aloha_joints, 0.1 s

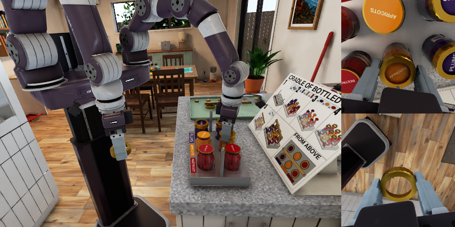R joints -11 20 34 112 0 14 -49, 356 -132 181, -1 0 -100, 86 -51 -1, 55. L joints 2 49 30 68 -3 37 -163, 508 210 116, -6 3 -100, -29 96 4, 56. Torso joints 942. Base. Camera 760 -334 480, -63 65 -43, 73 68 -6
[0.034, 0.854, 0.520, 1.181, -0.047, 0.647, -2.844, 0.60, -0.191, 0.350, 0.597, 1.951, 0.004, 0.251, -0.853, 0.58, 0.942, 0.000, 0.000, 0.000]

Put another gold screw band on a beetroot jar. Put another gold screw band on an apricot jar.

[0.033, 0.857, 0.518, 1.180, -0.052, 0.656, -2.857, 0.73, -0.191, 0.348, 0.597, 1.953, 0.003, 0.251, -0.853, 0.48, 0.941, 0.000, 0.000, 0.000]
